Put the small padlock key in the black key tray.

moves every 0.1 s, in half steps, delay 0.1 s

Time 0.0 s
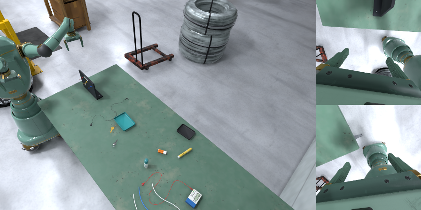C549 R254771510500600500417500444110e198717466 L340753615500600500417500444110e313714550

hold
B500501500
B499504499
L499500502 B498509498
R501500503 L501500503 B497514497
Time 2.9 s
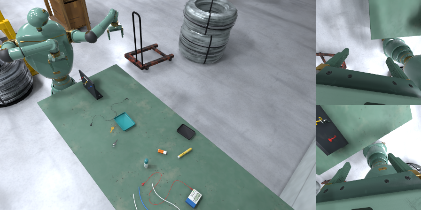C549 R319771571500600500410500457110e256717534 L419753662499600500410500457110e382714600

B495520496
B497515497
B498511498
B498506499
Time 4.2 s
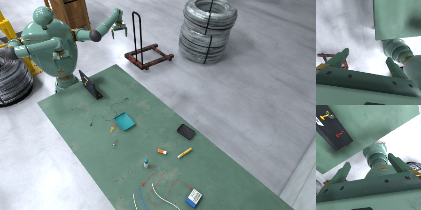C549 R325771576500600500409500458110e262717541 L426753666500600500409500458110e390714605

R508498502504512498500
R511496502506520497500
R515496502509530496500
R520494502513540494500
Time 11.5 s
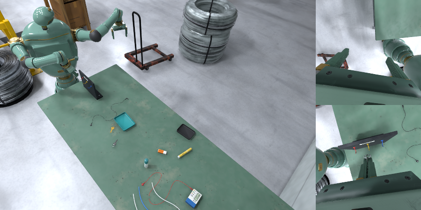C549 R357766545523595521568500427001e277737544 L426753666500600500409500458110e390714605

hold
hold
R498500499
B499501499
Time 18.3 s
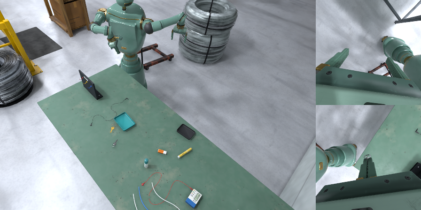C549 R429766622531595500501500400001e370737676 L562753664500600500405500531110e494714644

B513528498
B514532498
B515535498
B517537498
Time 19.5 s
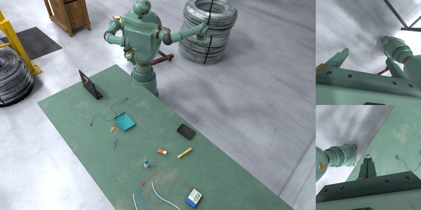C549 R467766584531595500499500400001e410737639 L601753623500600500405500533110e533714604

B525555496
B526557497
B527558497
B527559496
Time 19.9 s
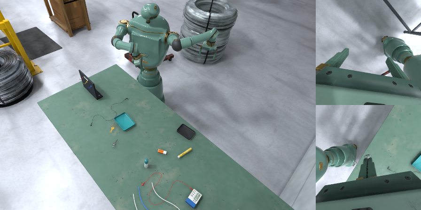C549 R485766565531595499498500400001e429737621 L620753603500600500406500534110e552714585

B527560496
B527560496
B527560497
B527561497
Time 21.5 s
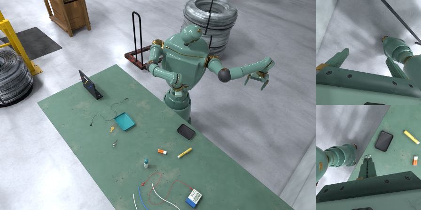C549 R558766486530595498494500400001e504737544 L694753518500600501407500538110e625714503

B520544498
B519542497
B518540497
B516536498
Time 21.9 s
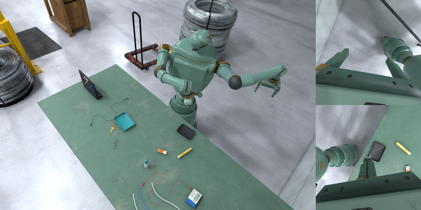C549 R572766470530595498493500400001e518737529 L708753501500600501408500539110e639714487

B515533498
B514530498
B512527499
B511525499
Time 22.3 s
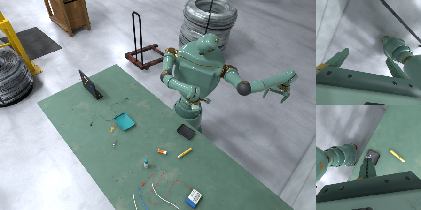C549 R582766458530595498492500400001e529737518 L719753488500600501408500539110e649714475

B509521498
B508518499
B507514499
B505511499
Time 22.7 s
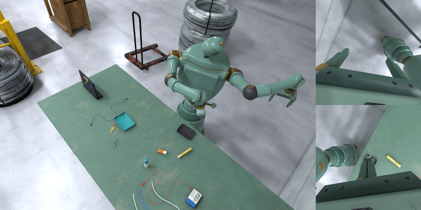C549 R589766451530595498492500400001e536737510 L726753480500600501408500540110e656714467

B503508500
B502504500
hold
hold
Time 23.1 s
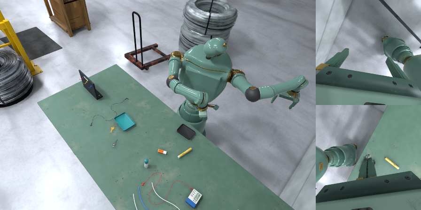C549 R592766448530595498492500400001e538737507 L728753477500600501408499540110e659714464

hold
hold
R494508506503502502500
R484520512508506502500
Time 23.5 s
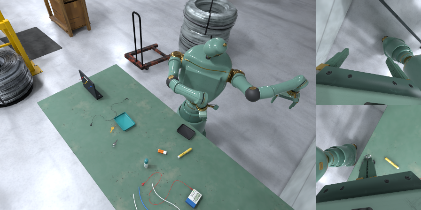C549 R591766448530595498492500400001e538737507 L728753477500600500408500540110e659714464

R473538519514512503500
R464554526522516506500
R457568531526518508500
R456578532526520508500
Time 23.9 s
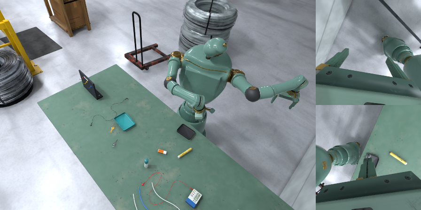C549 R587772451528596503485508401001e534741508 L728753477500600500408500540110e659714464

R457584531524520507500
R461586528523518508500
R464590526521516507500
R469590522519514506500
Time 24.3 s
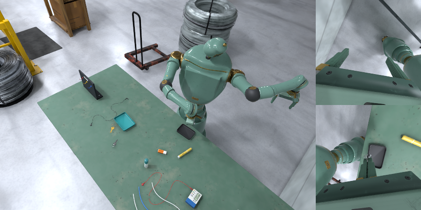C549 R577793458524595519468527409001e528751510 L728753477500600500408500540110e659714464

R476584518516510504500
R482574515511508504500
R487554511508506502500
R492532507503504502500
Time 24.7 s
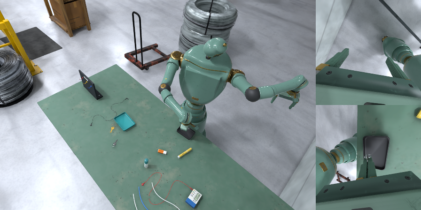C549 R571812463523593529459536416001e526761512 L728753477500600500408500540110e659714464

R496514502
hold
hold
hold
hold
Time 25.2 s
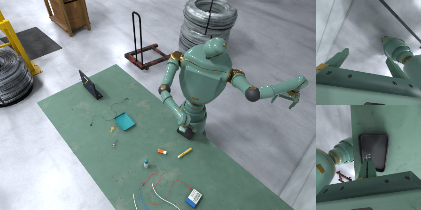C549 R570816463523593530457537418001e526763512 L728753477500600500408500540110e659714464

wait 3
R500508500
R500518500
R501520503
R501520503
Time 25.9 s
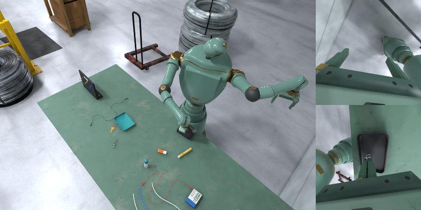C549 R570818463523593530457537418001e527764512 L728753477500600500408500540110e659714464

R500516500
R500512500
R500508500
hold
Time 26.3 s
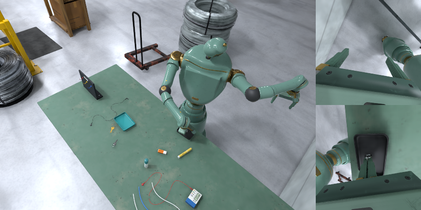C549 R570822463523593530457537417001e528766513 L728753477500600500408500540110e659714464

hold
hold
R499498502500500500513
hold
hold
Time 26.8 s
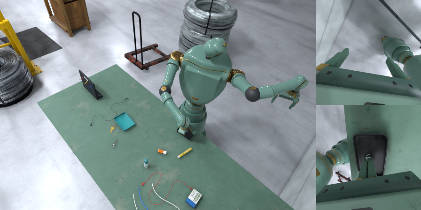C549 R570822463523593530457537417013e528766513 L728753477500600500408500540110e659714464

hold
R498496499500500500503
R497488494
R491474488500500500513
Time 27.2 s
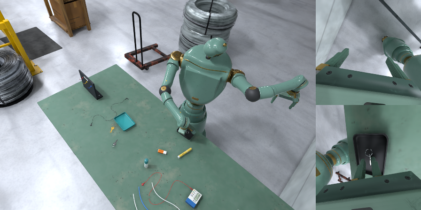C549 R570822463523593530458537417017e528766513 L728753477500600500408500540110e659714464

R485456482
R484438479500500500522
R484422479
R487418483500500500513
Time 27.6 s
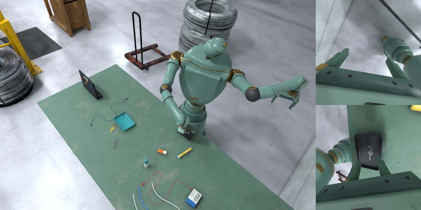C549 R567813459523593530457537418052e529759511 L728753477500600500408500540110e659714464

R491426488
R494444494500500500505
R497464498
R498480499
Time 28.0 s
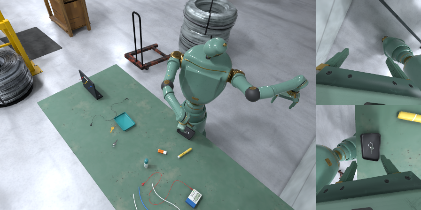C549 R565797456523593530457537418070e530748509 L728753477500600500408500540110e659714464

hold
hold
hold
hold
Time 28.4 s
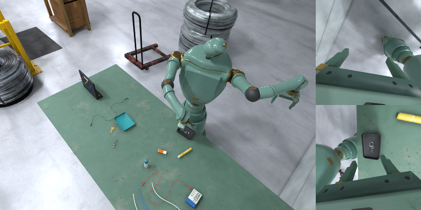C549 R565795456523593530457537418070e531747509 L728753477500600501408500540110e659714464

hold
hold
hold
R499498502
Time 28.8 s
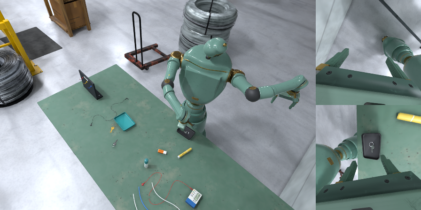C549 R565795456523593530457537418070e531747509 L728753477500600500408500540110e659714464

hold
